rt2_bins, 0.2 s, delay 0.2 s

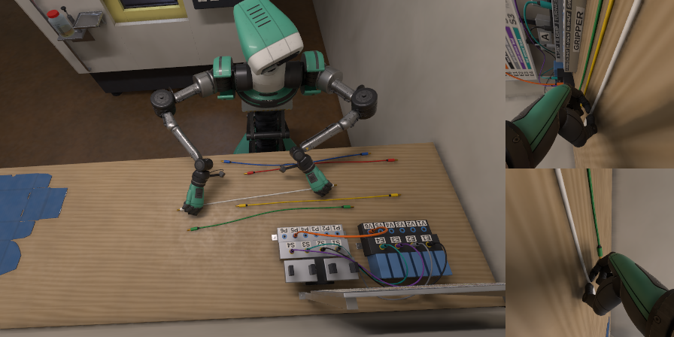R 646 -375 3, 16 -66 -73, 97 24 0, 0, tips 18 37 107, 19 54 109, 6 43 75, -10 40 66, -21 39 59. L 578 226 3, -7 68 -73, -99 -11 -1, 0, tips 18 -37 107, 19 -54 109, 6 -44 74, -10 -41 66, -21 -39 60. Base. Camera 967 -60 1003, -45 -3 -89, 3 100 -5

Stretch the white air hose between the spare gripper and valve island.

0 128 128 128 128 128 128 254 129 136 121 130 121 121 128 128 127 128 128 127 128 128 127 128 128 128 128 128 128 255 129 120 122 130 135 122 128 128 127 128 128 127 128 128 127 128 128 128
